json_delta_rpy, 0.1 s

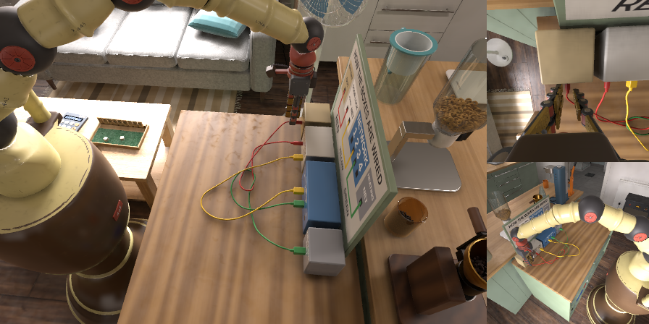R 720 310 66, 0 0 -100, 0 -100 0, 21. Base. Camera 635 -382 768, -6 58 -81, 100 9 -1

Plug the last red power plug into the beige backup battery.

{"arm": {"position": {"x": -14.8, "y": 0.0, "z": 11.4}, "rotation": {"roll": 0.1, "pitch": 0.2, "yaw": 0.1}, "grip": 0.21}}
